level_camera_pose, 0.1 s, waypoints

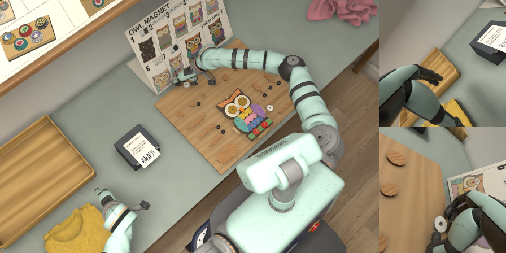R 14 1424 755, 6 100 0, -100 6 -6, 21, tips 14 16 90, 14 63 91, 5 37 62. L -211 1241 247, 1 100 0, 67 -1 -74, 81, tips 13 10 103, 18 -89 104, 3 -90 105. Base. Camera 1431, 2 93 38, 100 -2 0
R504856439506600500400506494021t500500500i500500500m500500500 L447810312501600500567499426081t500500500i500500500m500500500 B500500500

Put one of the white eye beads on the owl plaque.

R504857439507600500400507494022t499500500i500501501 L447810312500600500567500426081 B500501499
